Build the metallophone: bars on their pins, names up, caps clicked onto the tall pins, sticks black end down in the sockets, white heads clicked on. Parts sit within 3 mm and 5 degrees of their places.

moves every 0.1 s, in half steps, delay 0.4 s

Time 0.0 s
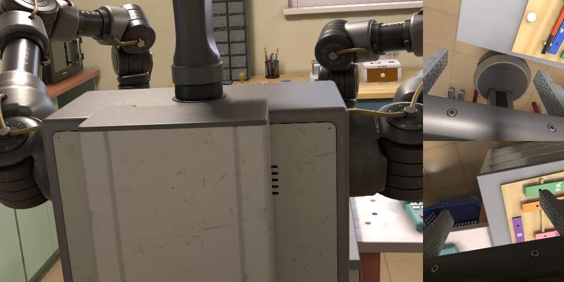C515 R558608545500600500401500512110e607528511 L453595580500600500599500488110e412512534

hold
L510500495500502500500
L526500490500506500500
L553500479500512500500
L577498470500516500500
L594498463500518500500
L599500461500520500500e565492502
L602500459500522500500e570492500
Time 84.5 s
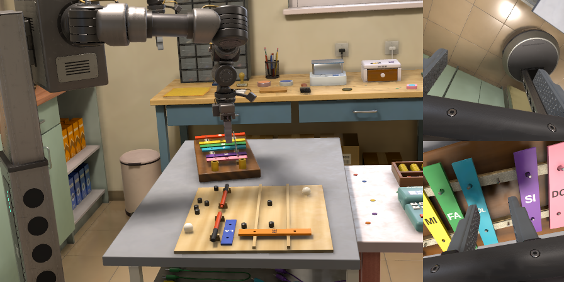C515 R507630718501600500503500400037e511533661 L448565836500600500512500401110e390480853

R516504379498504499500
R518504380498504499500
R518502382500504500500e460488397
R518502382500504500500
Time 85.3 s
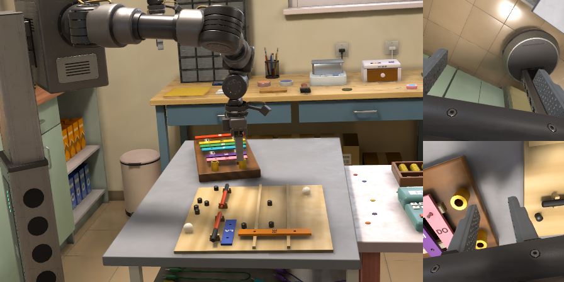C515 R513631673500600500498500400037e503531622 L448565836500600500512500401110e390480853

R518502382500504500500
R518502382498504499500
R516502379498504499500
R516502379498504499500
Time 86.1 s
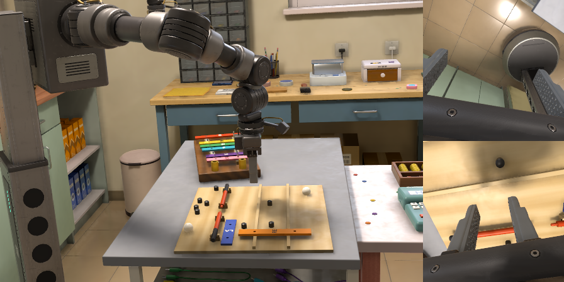C515 R520632626500600500493500400037e481530592 L448565836500600500512500401110e390480853

R516506387498504499500
R515508396498504499500
R514512406500504500500
R510522430
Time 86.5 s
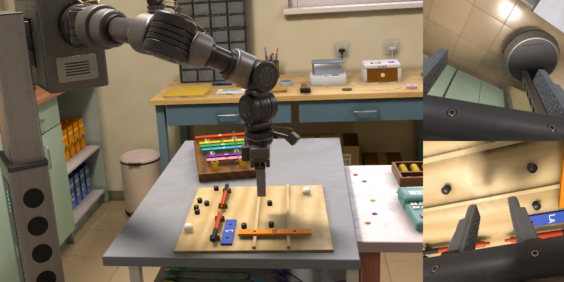C515 R523632602500600501490501400037e474530586 L448565836500600500512500401110e390480853

R507528454
R504520480498500499500
hold
hold
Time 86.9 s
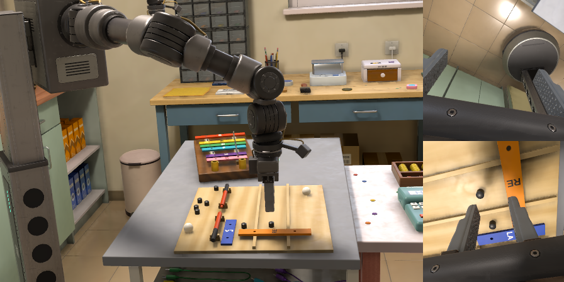C515 R526634581500600501487501401037e474532586 L448565836500600500512500401110e390480853

hold
hold
R500512500
R500524500
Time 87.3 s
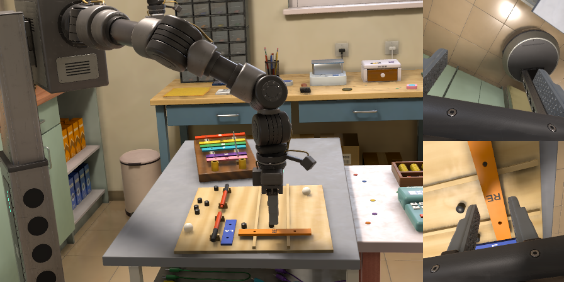C515 R527638575500600500487500401037e476534588 L448565836500600500512500401110e390480853

R500534500
R502534501
R500532500
R500524500
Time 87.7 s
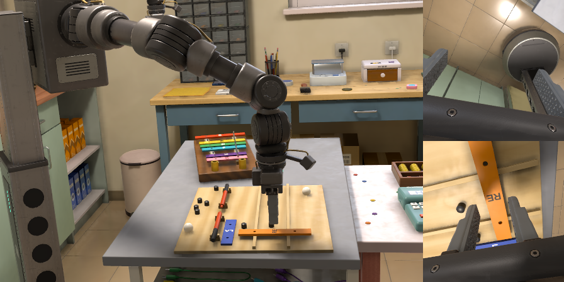C515 R527639575500600500487500401037e477535589 L448565836500600500512500401110e390480853

R498514499
R500504500
hold
R500498500500500500484
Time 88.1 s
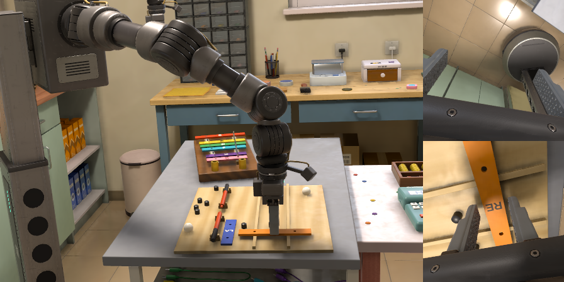C515 R527645575500600500487500401037e479538591 L448565836500600500512500401110e390480853

hold
hold
hold
hold
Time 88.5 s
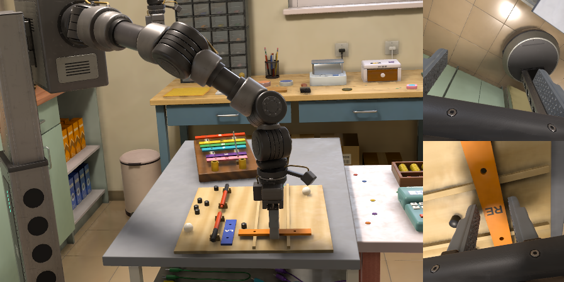C515 R527647575500600500487500401037e479539591 L448565836500600500512500401110e390480853

hold
R499482502500500500494
R498462506500498500500
R496448526500486500500
R492448550500474500500
R489460566500466500500
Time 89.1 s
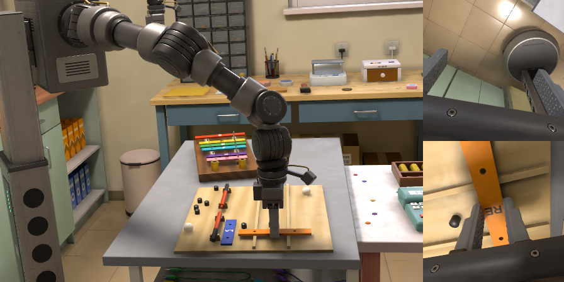C515 R527647575500600500487500401025e479539591 L448565836500600500512500401110e390480853

R489474574500462500500
R488486576501462503500
R490490577501462503500
R490494575502462501500
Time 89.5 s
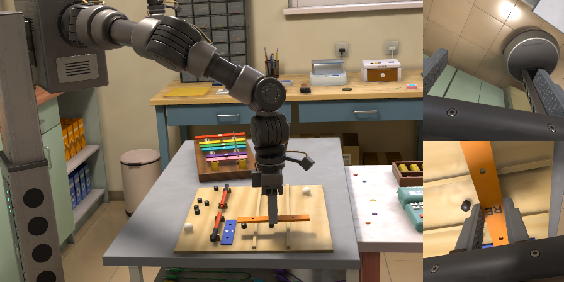C515 R526637581500600500498500400025e474532586 L448565836500600500512500401110e390480853

R488494576500460500500e511492506
R486494575500460500500e511494510
R488494576500460500500e517492512
R488496576500462500500
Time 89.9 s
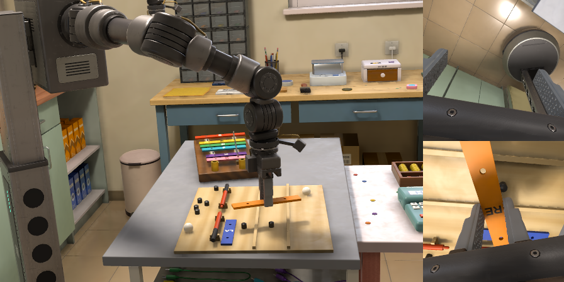C515 R524634594499600500521500402025e474532586 L448565836500600500512500401110e390480853

R490494577502462501500
R488494576502460501500
R488496576500460500500
R488496576500462500500
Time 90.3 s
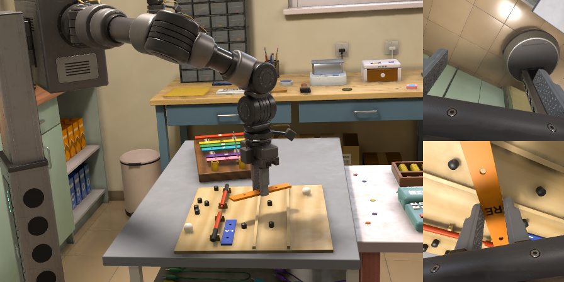C515 R521634611500600499550499414025e477530588 L448565836500600500512500401110e390480853

R488494576500462500500
R490494577500462500500
R490494577502460501500
R488494576501460503500
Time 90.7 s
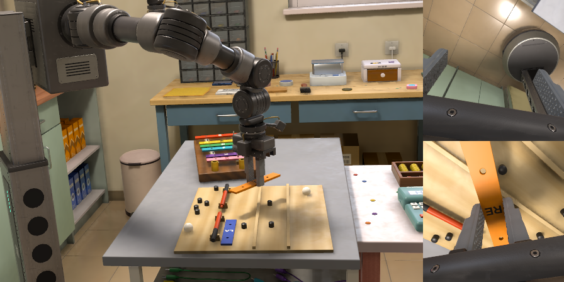C515 R519633627500600500572499430025e482530593 L448564836500600500512500401110e390480853

R488494576500462500500
R488494576500462500500e538496550
R488494576500462500500e538490552
R490494577500460500500
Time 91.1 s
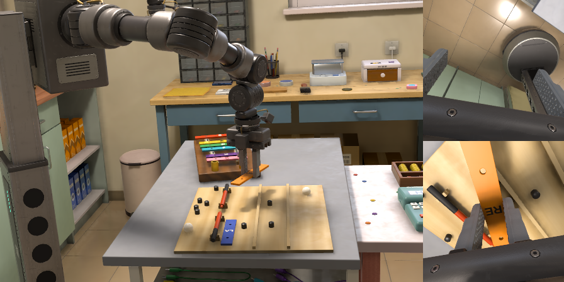C515 R517632640500600500586500449025e487530598 L448565836500600500512500401110e390480853

R490496577500460500500
R488494576502462501500
R488494576502460501500
R489494574500460500500
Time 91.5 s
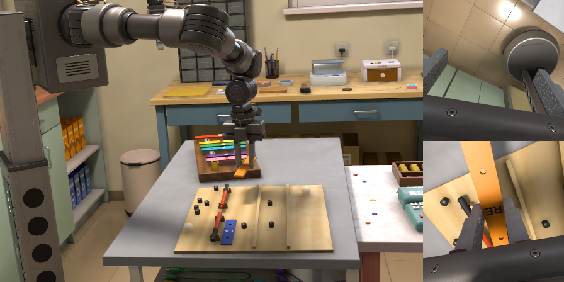C515 R515631655500600500596500474025e495529608 L448564836500600500512500401110e390480853

R488494576500460500500
R488494576500462500500
R488494576500462500500
R490494577500462500500e522494574
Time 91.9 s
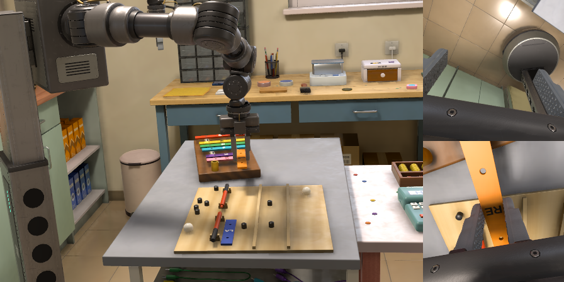C515 R513630670500600500600500501025e501529619 L448565836500600500512500401110e390480853

R490494577500460500500e520492580
R488494576500460500500e518492580
R488496576500462500500
R488494576502462501500
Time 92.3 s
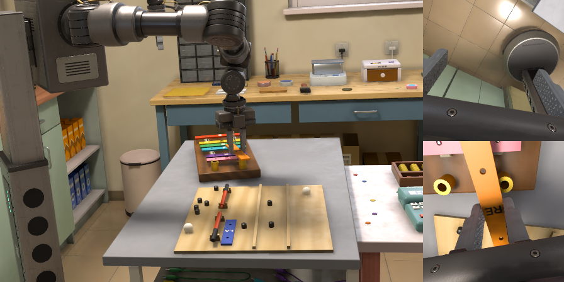C515 R511629687500600500595500531025e508528637 L448565836500600500512500401110e390480853

R488494576502460501500
R489494574500460500500
R488494576500462500500
R490494577500462500500
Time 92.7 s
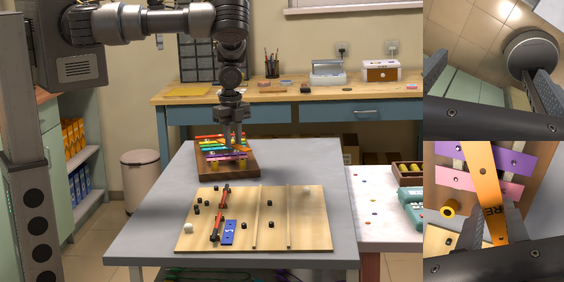C515 R509628700500600499585500552025e510527648 L448565836500600500512500401110e390480853

R488494576500462500500
R488494576501460498500
R488494576501460498500
R489494574500462500500
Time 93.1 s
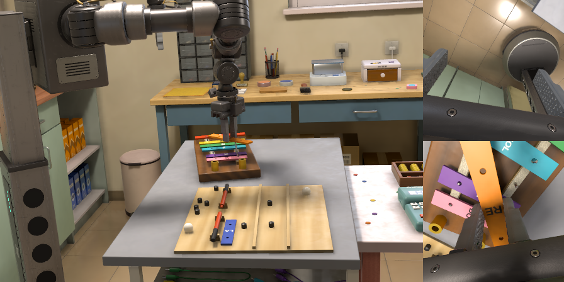C515 R507627715500600500568500573025e511527663 L448565836500600500512500401110e390480853

R489494574500462500500
R489496574502462501500
R489496574502462501500
R489500572500464500500
